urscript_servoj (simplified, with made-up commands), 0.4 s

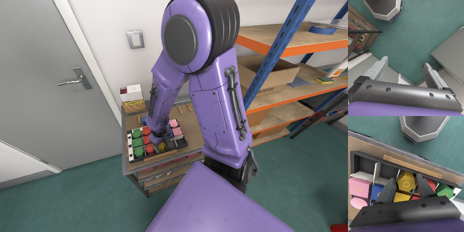R joints 158 0 -3 138 9 -24 3, 350 -259 825, 0 0 -100, 4 100 0, 56. L joints 165 -14 -38 98 49 -94 -12, 429 402 1100, 0 0 -100, 0 100 0, 94. Torso joints 663. Base. Head -50 47. Camera 101 -62 1380, 44 -53 -73, -77 -64 0
right: servoj([2.7599, -0.0040, -0.0466, 2.4036, 0.1600, -0.4115, 0.0470])
right: rq_move(103)
left: servoj([2.8766, -0.2392, -0.6683, 1.7183, 0.8467, -1.6361, -0.2089])
left: rq_move(0)
set_torso([0.663])
set_base([0.000, 0.000, 0.0000])
set_head([-0.8811, 0.8116])

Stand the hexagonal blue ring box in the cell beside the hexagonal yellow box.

right: servoj([2.8037, -0.0070, -0.0478, 2.4077, 0.1704, -0.4582, 0.0608])
left: servoj([2.8752, -0.2389, -0.6678, 1.7167, 0.8471, -1.6364, -0.2079])
set_base([0.000, 0.000, 0.0002])
